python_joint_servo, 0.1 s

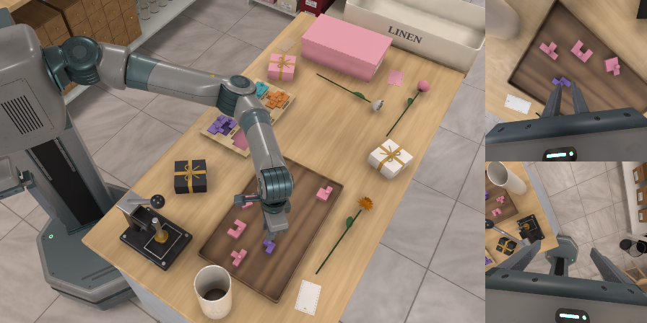R joints 119 15 -85 93 -61 100 -98, 521 1 401, 0 0 -100, 0 -100 0, 128. L joints 65 59 -56 80 76 -99 -87, 631 534 74, -1 -1 -100, -98 22 1, 24. Torso joints 766. Base. Camera 1048 244 1142, -51 25 -82, 45 89 0
right.servo_j([2.075, 0.269, -1.485, 1.625, -1.068, 1.748, -1.719])
right.gripper.move(0.128)
left.servo_j([1.127, 1.031, -0.980, 1.388, 1.322, -1.729, -1.522])
left.gripper.move(0.024)
torso.move(0.766)
base.move(0.000, 0.000, 0.000)

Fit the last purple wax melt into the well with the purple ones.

right.servo_j([2.076, 0.268, -1.485, 1.625, -1.068, 1.748, -1.718])
left.servo_j([1.115, 1.002, -0.989, 1.345, 1.294, -1.693, -1.540])
